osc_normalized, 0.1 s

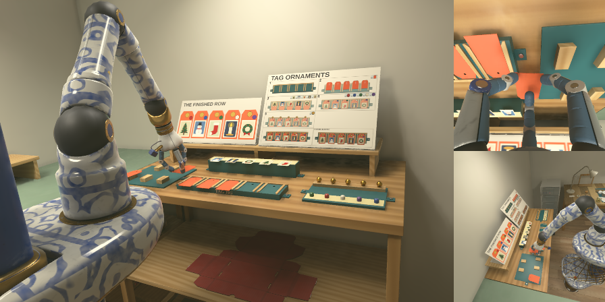R 552 144 910, 28 -4 -96, 55 83 13, 36, tips 0 -30 147, 23 17 146, -17 10 144. Base. Camera -402 -580 1248, 85 46 -24, 46 -89 -9

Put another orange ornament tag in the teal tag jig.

[-0.059, -0.138, -0.003, -0.007, 0.006, 0.019, 0.69, 0.000, 0.000, 0.000, 0.000, 0.000, 0.000, 0.000, 0.000, 0.000, 0.000, 0.000, 0.000]
